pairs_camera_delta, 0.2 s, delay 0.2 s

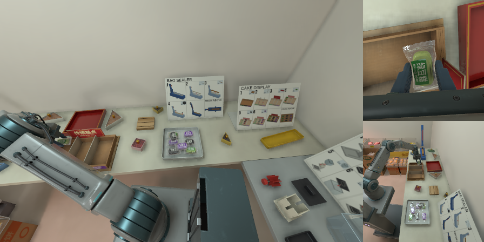R -689 117 778, -2 52 86, -4 -86 51, 37. Base. Head -86 46. Camera 723, 0 -70 -72

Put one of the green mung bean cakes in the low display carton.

position x=+0 y=+31 z=+36 rotation rx=-0.1 ry=-0.8 rz=-1.0 grip=-1 | base forward=+0 left=+0 turn_left=+0.0
